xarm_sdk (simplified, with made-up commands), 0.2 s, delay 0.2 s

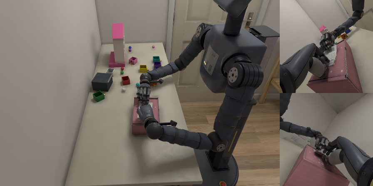R 442 0 92, 12 84 -53, 8 53 85, 4, tips 15 37 124, 21 56 124, 4 56 124, -12 54 121, -27 55 109. L 454 88 78, 9 -59 -80, -11 80 -59, 0, tips 21 -44 80, 17 -48 125, 6 -44 74, -10 -40 67, -22 -38 60. Base. Camera 541 875 849, -6 -79 -62, -100 9 -2
right.set_servo_cartesian([442.3, 0.3, 92.4, 122.2, 0.0, 171.6])
right.set_gripper_position(35)
right.move_thumb(15.1, 37.2, 124.1)
right.move_index(21.1, 56.5, 124.2)
right.move_middle(4.4, 55.9, 124.1)
right.move_ring(-12.4, 54.4, 120.6)
right.move_little(-27.2, 55.2, 109.3)
left.set_servo_cartesian([454.0, 88.2, 78.1, -143.6, 0.2, -171.8])
left.set_gripper_position(0)
left.move_thumb(20.8, -43.8, 80.3)
left.move_index(17.1, -48.4, 124.6)
left.move_middle(6.3, -43.7, 74.3)
left.move_ring(-9.7, -40.1, 66.5)
left.move_little(-22.3, -38.3, 59.8)
base.move(0.0, 0.0, 0.0)

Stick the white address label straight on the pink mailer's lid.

right.set_servo_cartesian([443.3, 0.4, 92.2, 122.4, 0.0, 171.6])
right.set_gripper_position(172)
right.move_thumb(15.0, 27.7, 124.2)
right.move_index(21.1, 62.1, 125.1)
right.move_middle(4.4, 61.5, 125.1)
right.move_ring(-12.4, 61.9, 121.6)
right.move_little(-27.3, 65.2, 109.4)
left.set_servo_cartesian([454.4, 88.4, 72.1, -144.1, -0.1, -171.7])
left.move_thumb(21.5, -43.8, 80.3)
left.move_index(17.3, -47.1, 124.2)
left.move_middle(6.3, -43.4, 74.2)
left.move_ring(-9.9, -40.5, 67.0)
left.move_little(-22.5, -38.5, 59.7)
